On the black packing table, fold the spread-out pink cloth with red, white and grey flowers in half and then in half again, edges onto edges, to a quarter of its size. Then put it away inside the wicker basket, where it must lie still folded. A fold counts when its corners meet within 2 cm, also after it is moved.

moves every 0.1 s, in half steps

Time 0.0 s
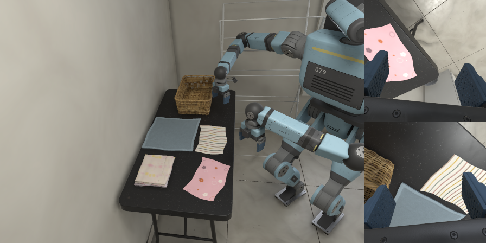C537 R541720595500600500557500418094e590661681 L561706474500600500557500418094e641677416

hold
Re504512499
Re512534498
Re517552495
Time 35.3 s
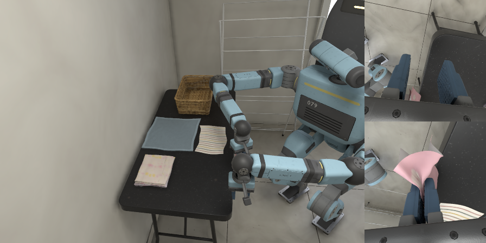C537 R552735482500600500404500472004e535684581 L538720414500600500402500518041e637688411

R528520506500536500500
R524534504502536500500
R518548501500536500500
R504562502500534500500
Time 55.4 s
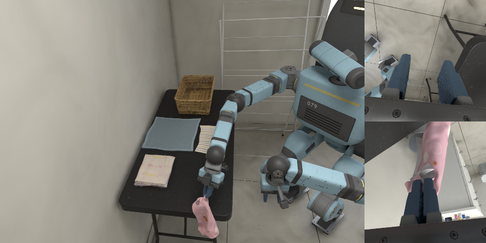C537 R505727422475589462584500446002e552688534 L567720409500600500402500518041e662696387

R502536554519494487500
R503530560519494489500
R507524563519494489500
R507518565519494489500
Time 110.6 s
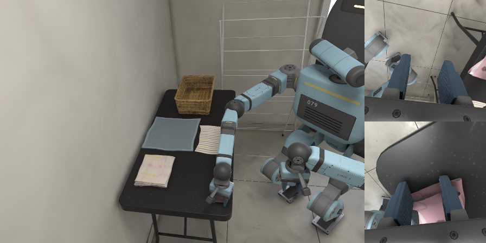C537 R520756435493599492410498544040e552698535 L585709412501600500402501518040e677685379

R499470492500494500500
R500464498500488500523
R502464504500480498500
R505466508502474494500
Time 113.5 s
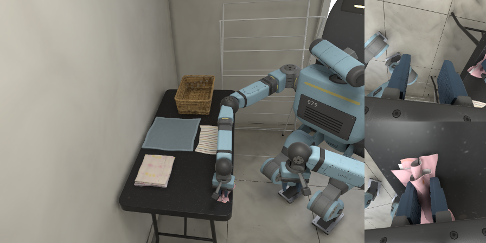C537 R526759448500600500405500530016e547699544 L585709413500600500402501518040e677685379

R506506496500500500492
R500508498500500500495
R500506498500500498495
R500504500
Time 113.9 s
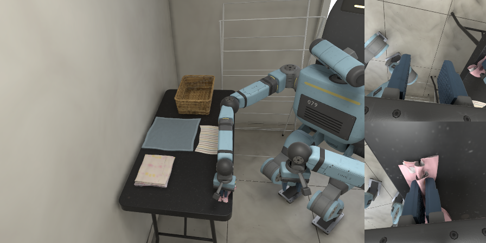C537 R527759447500600500405500530006e547699544 L585709413500600500402501518040e677685379

R500494500500500500500
R500480500
R500462500
R500450500
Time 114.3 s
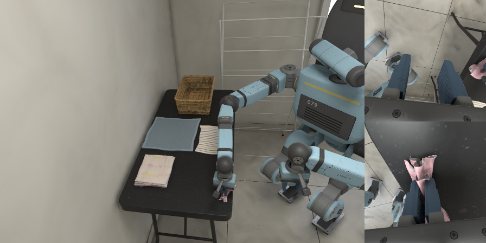C537 R527754447500600500405500530006e546696545 L585710412501600500402501518040e677685379

R500448500
R500452500
R500470500
hold
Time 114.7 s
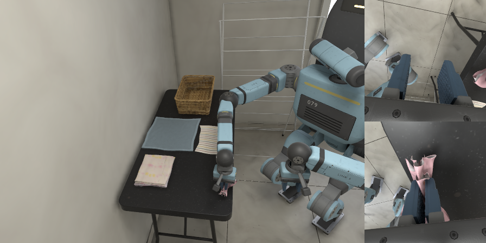C537 R527745447500600500405500530006e545692545 L585709412501600500402501518040e677685379

R500500500
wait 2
R500498500
R500494500 L500496500
R500488500e500484498 L500486500e500486500
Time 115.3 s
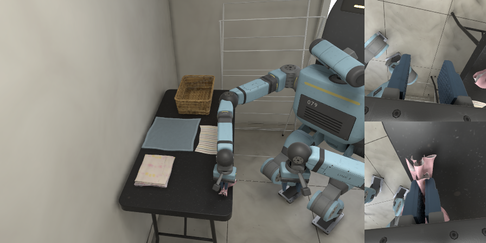C537 R527744447500600500405500530006e545691545 L585709412501600500402501518040e677685379

R500480500e500474498 L500478500e500474500
R500472500e500468498 L500472500e500468500
R500466500e500466500 L500466500e500466500
R500458500e500460500 L500458500e500460500
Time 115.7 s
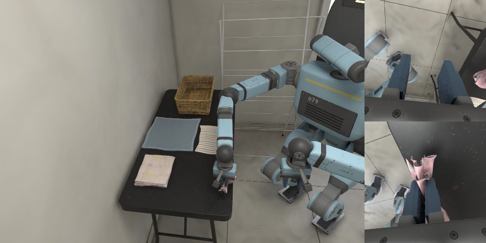C537 R527738447500600500405500530006e545684545 L585703412501600500402501518040e677678379

R500452502e500456500 L502452500e500456500
R500446500e500452500 L500446500e500452500
R500450500e500454500 L500450500e500454500
R500456500e500456500 L500456500e500456500
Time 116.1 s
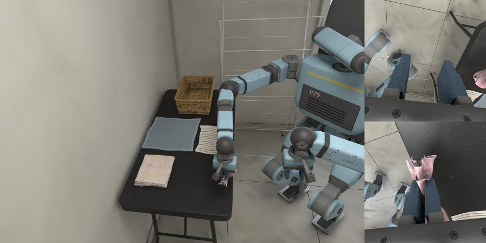C537 R527727447500600500405500530006e545674545 L585693412500600500402500518040e677668379

R500460500e500456500 L500458500e500456500
R500456500e500456498 L500456500e500456500
R500454500e500456500 L500456500e500456500
R500456500e500456500 L500458500e500456500
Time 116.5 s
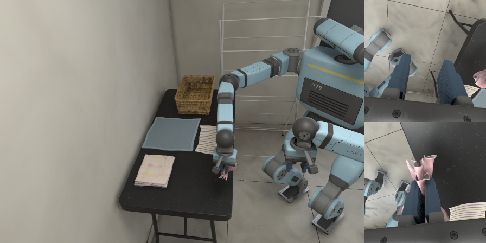C537 R527716447500600500405500530006e545664545 L585681412501600500402501518040e677658379

R500458500e500456500 L500458500e500456500
R500458500e500456500 L500456500e500456500
R500456500e500456500 L500454500e500456500
R500458500e500458500 L500458500e500458500
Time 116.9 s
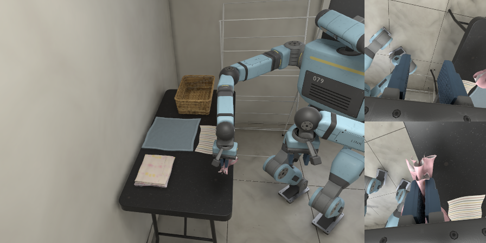C537 R527708447500600500405500530006e545654545 L585673412501600500402501518040e677648379

R500458500e500458500 L500458500e500458500
R500460500e500460500 L500460500e500460500
R500462500e500462500 L500462500e500462500
R500464500e500464500 L500464500e500464500
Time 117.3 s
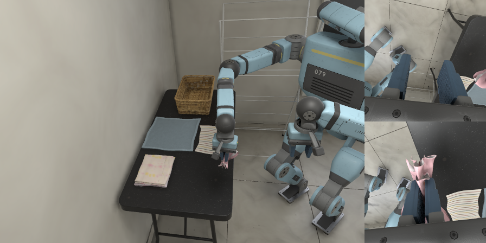C537 R527699447500600500405500530006e545645545 L585664412501600500402501518040e677639379

R500464500e500464500 L500464500e500464500
R500464500e500464500 L500464500e500464500
R500464500e500464500 L500464500e500464500
R500464500e500464500 L500466500e500464500
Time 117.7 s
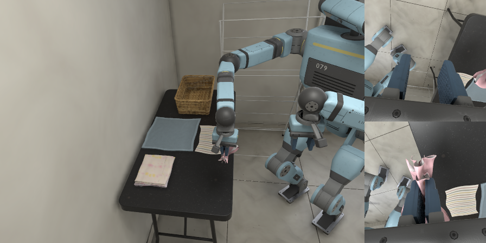C537 R527689447500600500405500530006e545637545 L585654412501600500402501518040e677631379

R500466500e500466500 L500466500e500466500
R500468500e500468500 L500466500e500468500
R500468500e500468500 L500468500e500468500
R500468500e500468500 L500470500e500468500
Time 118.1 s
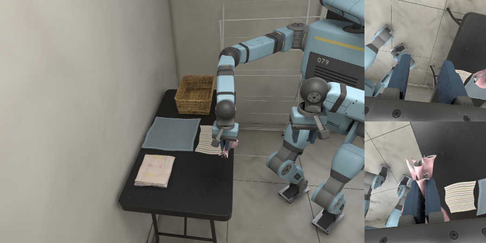C537 R527682447500600500405500530006e545629545 L585647412501600500402501518040e677623379

R500470500e500470500 L500470500e500470500
R500472500e500472500 L500470500e500472500
R500470500e500470500 L500470500e500470500
R500468500e500468500 L500468500e500468500
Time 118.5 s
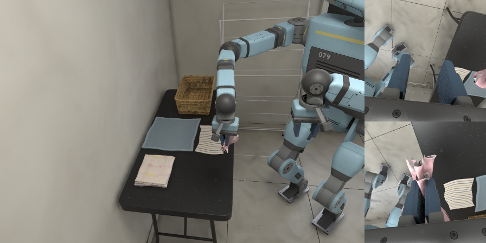C537 R527675447500600500405500530006e545623545 L585640412501600500402501518040e677617379

R500470500e500468500 L500470500e502468498
R500466500e500464498 L500466500e500464500
R500466500e500466500 L500466500e500466500
R500470500e500470500 L500470500e500470500
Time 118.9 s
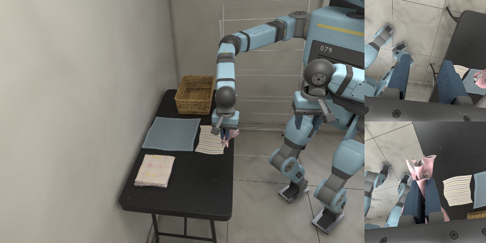C537 R527669447500600500405500530006e545615545 L585634412501600500402501518040e677609379

R500478500e500474498 L500478500e502474498
R500486500e500480498 L500486500e502480498
R500494500
hold
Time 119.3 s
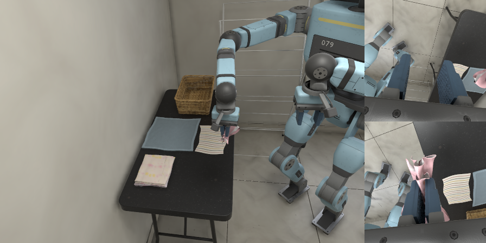C537 R527665447500600500405500530006e545611545 L585630413501600500402501518040e677605379

hold
hold
hold
L500498500 E495502
E475508
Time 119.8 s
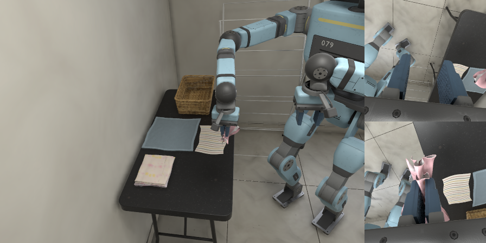C537 R527665447500600500405500530006e545611545 L585630412501600500402501518040e677605379

E447516
E428522
E429521
E452515
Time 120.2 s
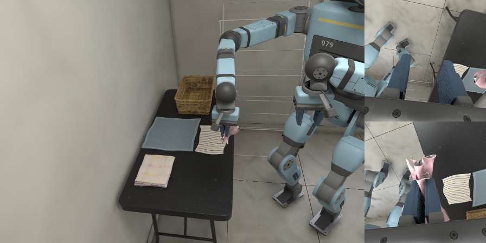C537 R527665447500600500405500530006e545611545 L585630412501600500402501518040e677605379

hold
hold
hold
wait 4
R502502499
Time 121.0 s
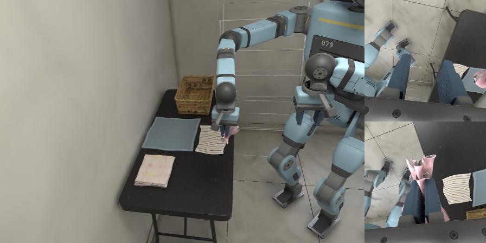C537 R527665447500600500405500530006e545611545 L585630412501600500402501518040e677605379

R504506501500496500500
R507514504500494500500e498520509
R508520508500492500500e497532511
R510526512500490500500e497540511
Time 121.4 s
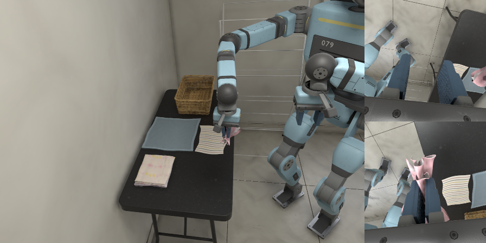C537 R528667448500600500404500527006e545615547 L585630412501600500402501518040e677605379

R511530516500488500500e497546518
R512534520500486500500e498554521
R509536525500486500500e499562527
R504536530500486500500e502568531
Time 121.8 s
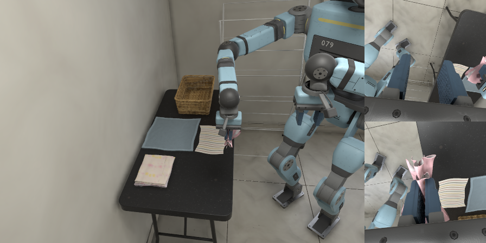C537 R531675452500600500401500517006e545627552 L585630412501600500402501518040e677605379

R499540540502486499500e506574536
R490540548500488500500e506576544
R483542559500488500500e510582551
R475542569500490500500e516586558
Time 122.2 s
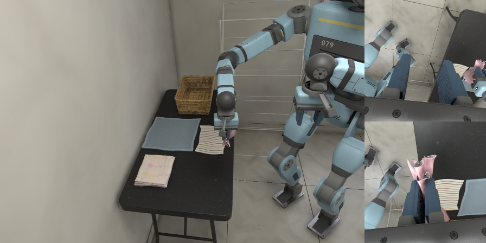C537 R529683463500600500400500507006e546644561 L585630412501600500402501518040e677605379

R468544579500494500500e519582563
R463544591500496500500e524580570
R459544600e529578575
R456546612e534574578
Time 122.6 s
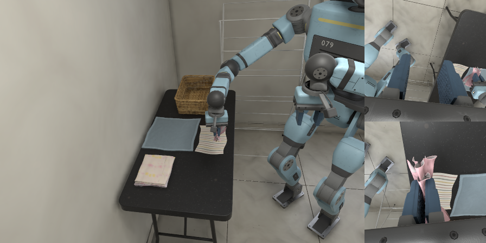C537 R521693483500600499400500503006e551662577 L585630412501600500402501518040e677605379

R456544620502502499500e537566581
R456542628502504499500e542560584
R459538631500506500500e544554583
R464534634501506502500e548548582
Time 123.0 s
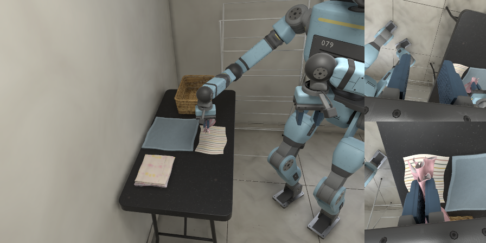C537 R511702511501600499400501506006e561676596 L585630412501600500402501518040e677605379

R469530637502506501500e548540578
R473526636502506499500e548534576
R478522632500506500500e546528570
R482516630500506500500e547522566
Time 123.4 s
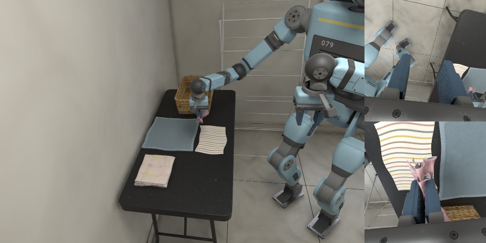C537 R505708538500600500401500510006e572684613 L585630412501600500402501518040e677605379

R486510624502506499500e544516561
R493506616502504499500e542514553
R496502605500504500500e538512548
R496498592500504500500e534508540
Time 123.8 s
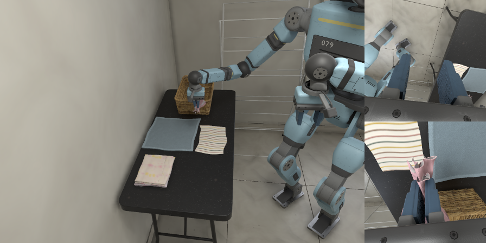C537 R503710569500600500401500515006e581687626 L585630412501600500402501518040e677605379

R500496581500504500500e527504532
R500496566e524502527
R500496552502502499500e516502520
R500496539e512502513
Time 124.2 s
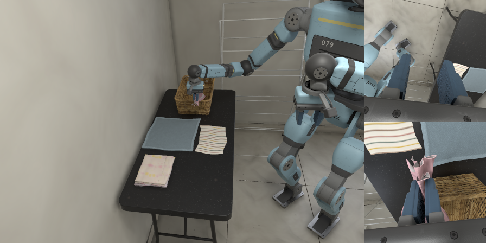C537 R503709583500600500401500517006e587688632 L585630413501600500402501518040e677605379

R501498525500502500500
R501500510
hold
hold
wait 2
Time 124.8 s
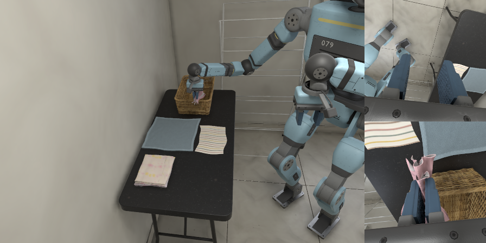C537 R503708588500600500402500518006e588688634 L585630412501600500402501518040e677605379

R502502508
R502510529499500498500
R503518557499500496500
R507526585499500496500
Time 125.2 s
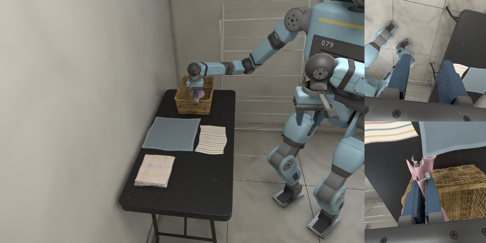C537 R503711594501600500402501518006e590687638 L585630412501600500402501518040e677605379

R509528609
R510524626499502498500
R512516634
R512508634
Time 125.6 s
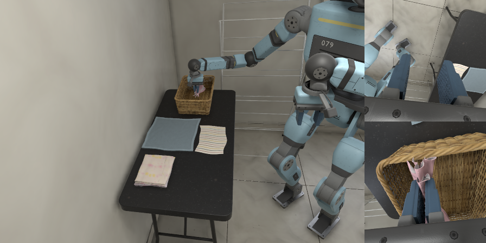C537 R505716621503600499402503519006e598682653 L585630412501600500402501518040e677605379

R509498624502500501500
R507490608503498503500
R505488586501498504500e523466546
R504490561e515470533
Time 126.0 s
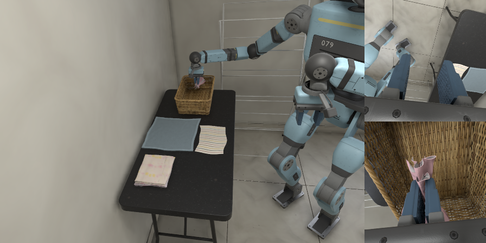C537 R507715643501600499402501518006e605674665 L585630413501600500402501518040e677605379

R501492535502500501500
hold
hold
hold
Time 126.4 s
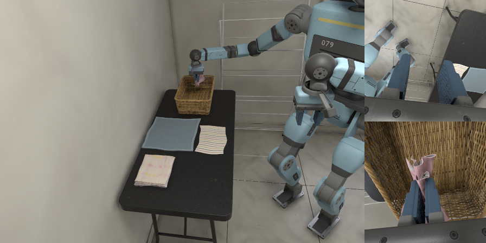C537 R507713650500600500402500518006e606672667 L585630412501600500402501518040e677605379

R500500500
hold
hold
Re502510493
Re502536470
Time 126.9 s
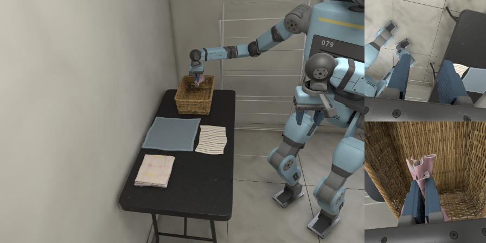C537 R507713650500600500402500518006e606673666 L585630412501600500402501518040e677605379

Re503554449
Re500558440
Re497554437
Re495548435
